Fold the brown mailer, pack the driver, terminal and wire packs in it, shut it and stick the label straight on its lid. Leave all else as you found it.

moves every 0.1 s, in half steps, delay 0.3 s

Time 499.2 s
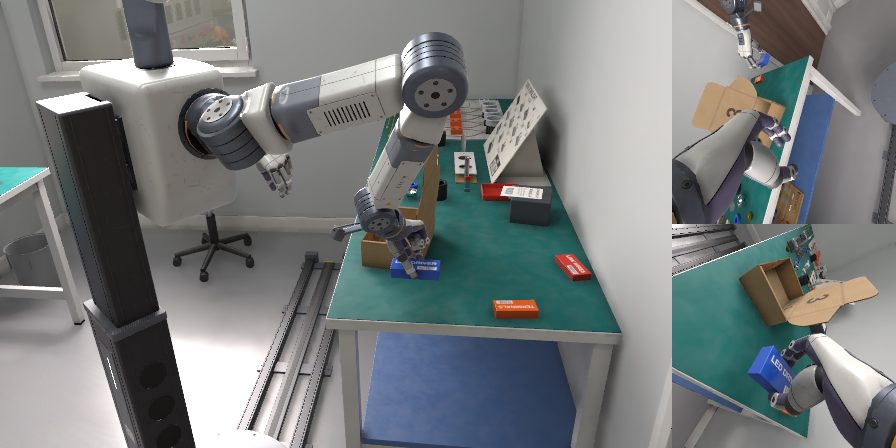C526 R531661519541591491521500598042t515516624i524573625m507573625r490543556l478541551e530546464 L449650611520597516435500576036t515479625i524428626m506427626r490460567l478461560e348591643

R503498514e499488539 B495496500
R505500513e500490535 B496497500
R501500512e499492531 B496497500
R500500508e500494525 B497497500
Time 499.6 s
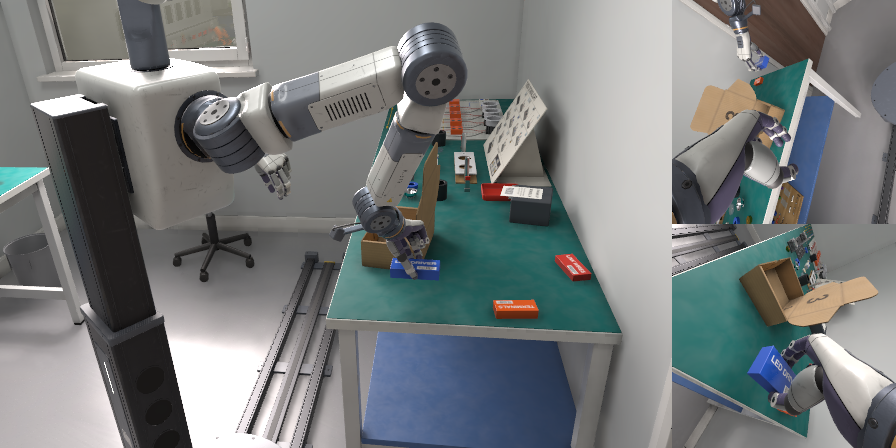C526 R531661519541591491521500598042t515516624i524573625m507573625r490543556l478541551e530544469 L449650608520597516435500576036t515479625i524428626m506427626r490460567l478461560e348592640

R499500504e498496519 B497498500
R501498504e499496513
Re498498509 B499499499
hold
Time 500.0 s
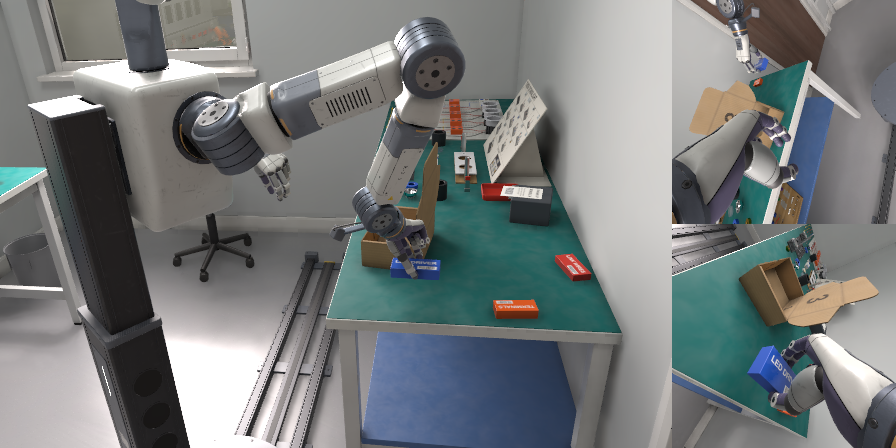C526 R531661519541591491521500598042t515516624i524573625m507573625r490543556l478541551e530542474 L449650606520597516435500576036t515479625i524428626m506427626r490460567l478461560e347592638

hold
R500500500
hold
hold
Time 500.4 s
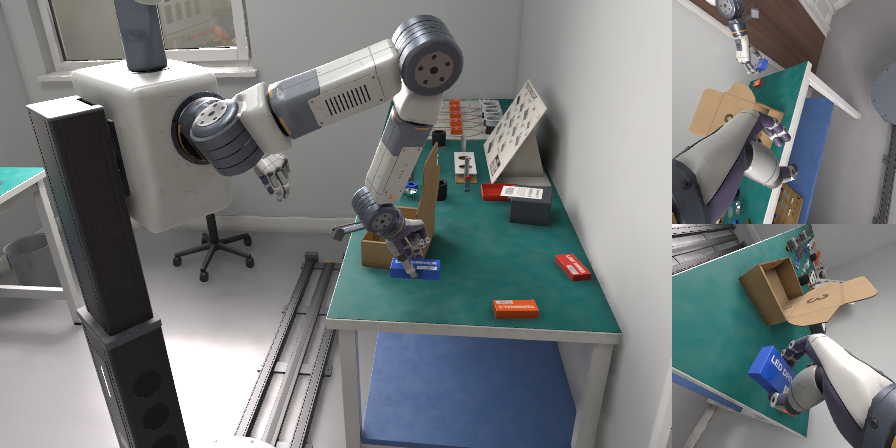C526 R531661519541591491521500598042t515516624i524573625m507573625r490543556l478541551e529541475 L449650605520597516436500577036t515479625i524428626m506427626r490460567l478461560e348592637

Rt502518497
hold
hold
Re498496511
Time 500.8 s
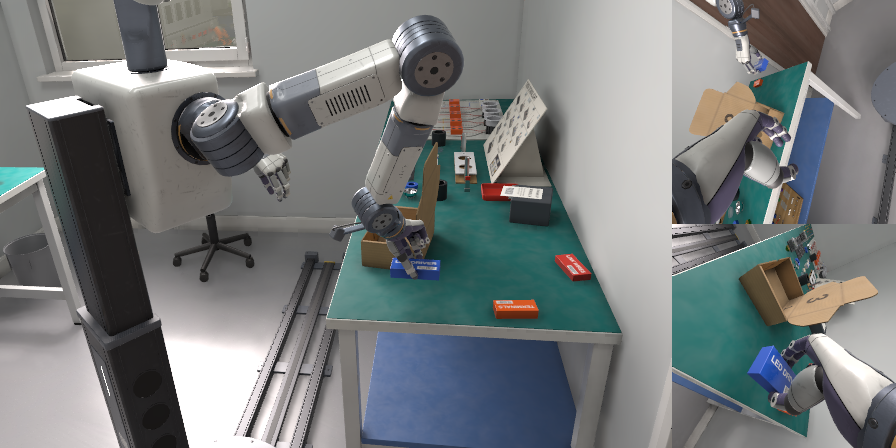C526 R531661519541591491521500598042t515516624i524573625m507573625r490543556l478541551e529542475 L449650605520597516436500577036t515479625i524428626m506427626r490460567l478461560e347592637

R499500504 B499499500
R500498508e496494526 B498498500
R502498510e495492530 B496497500
R504498507e494496528 B496497501
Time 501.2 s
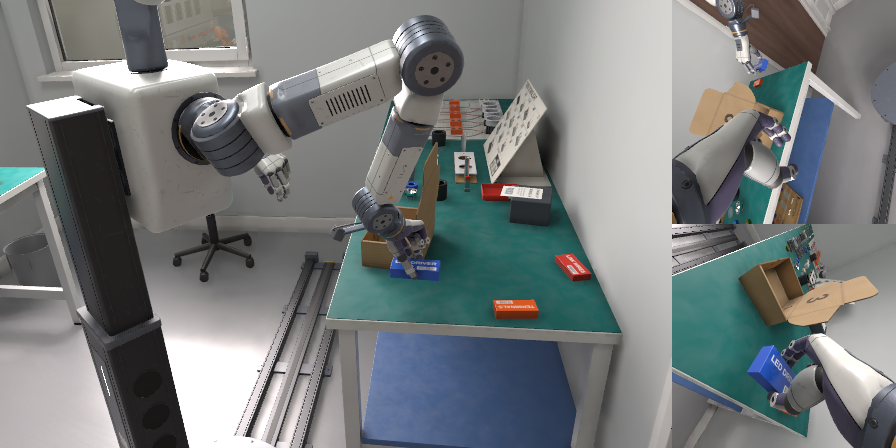C526 R531661519541591491521500598042t516516624i524573625m507573625r490543556l478541551e529541475 L449650605520597516436500577036t515479625i524428626m506427626r490460567l478461560e347592637

R502500508 B496496501
B497497500
R501500504
hold
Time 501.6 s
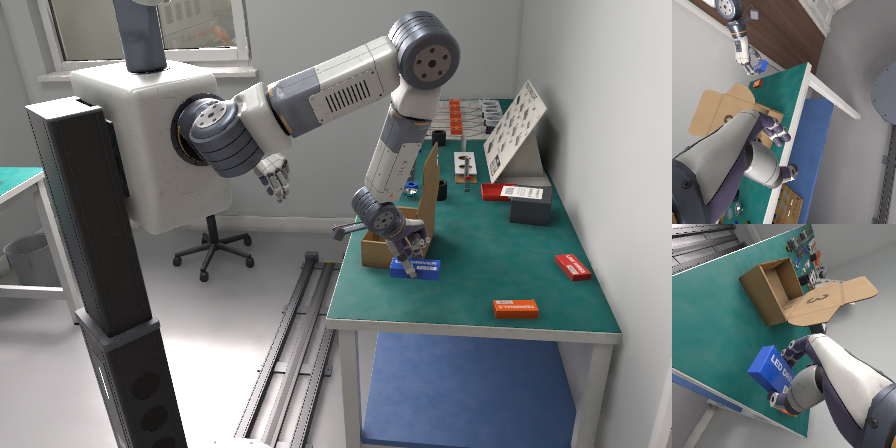C526 R531661519541591491521500598042t516516624i524573625m507573625r490543556l478541551e528540479 L448650604519597516436500576036t515479625i524428626m506427626r490460567l478461560e347592635

Rt499518497m499490496
R500500502
hold
hold
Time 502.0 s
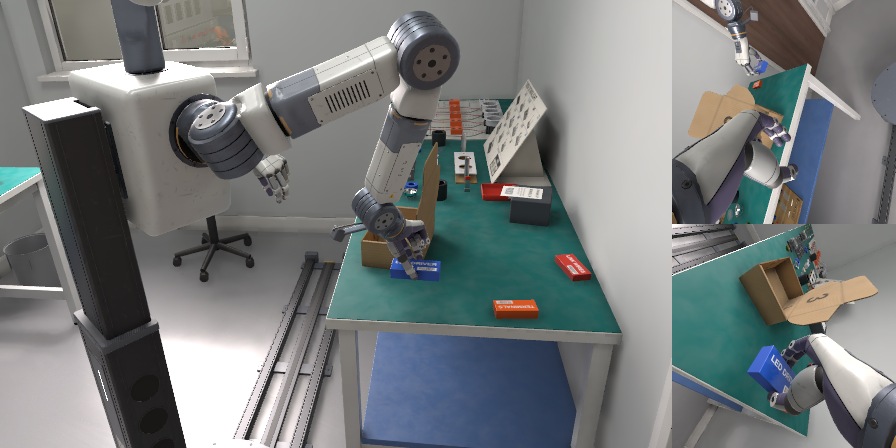C526 R531661518541591491521500598042t516516624i524573625m507573625r490543556l478541551e528540479 L448650603520597516436500576036t515479625i524428626m506427626r490460567l478461560e347592634

hold
hold
hold
R495494495501494504500
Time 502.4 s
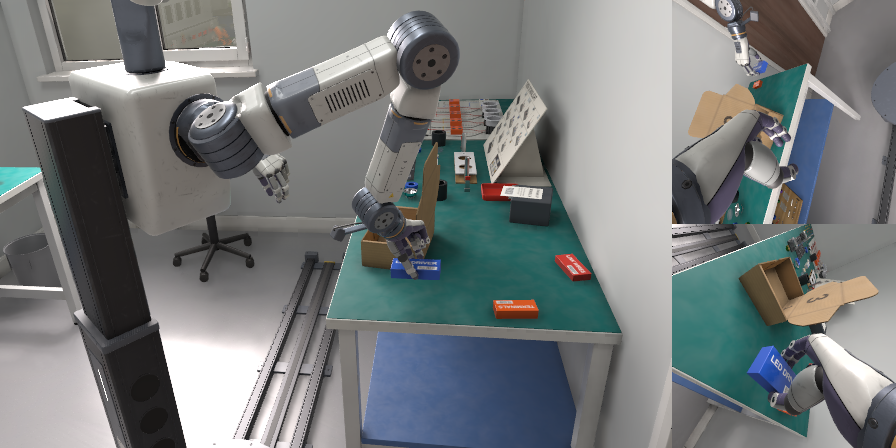C526 R531661519541591491521500598042t516516624i524573625m506573624r490543556l478541551e528540479 L448650603520597516436500576036t515479625i524428626m506427626r490460567l478461560e347592634

R489486488504488509500e499490441
R483478481506480517500e495482405
R478474476507474521500
R475470473507470523500
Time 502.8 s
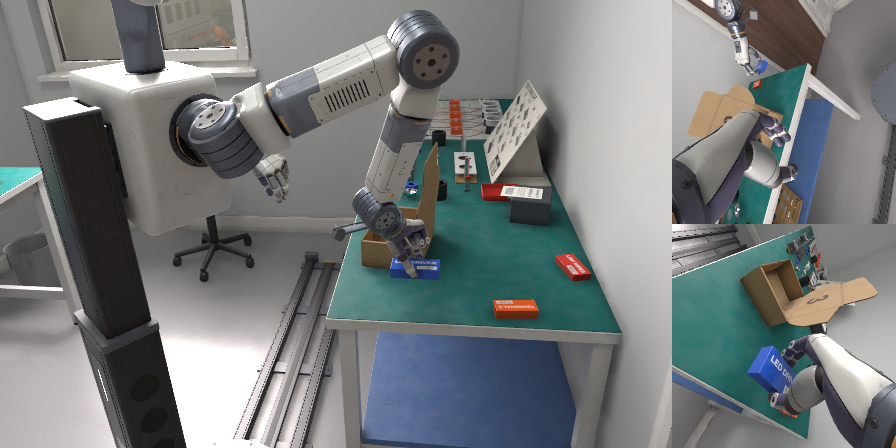C526 R531661518540591492519500598042t516516624i524573625m506573624r490543556l478541551e528540478 L448650603520597516436500576036t515479625i524428626m506427626r490460567l478461560e347592634

R475470473507468523500
R476470475507470523500
R477472472507470523500
R479474470507472523500
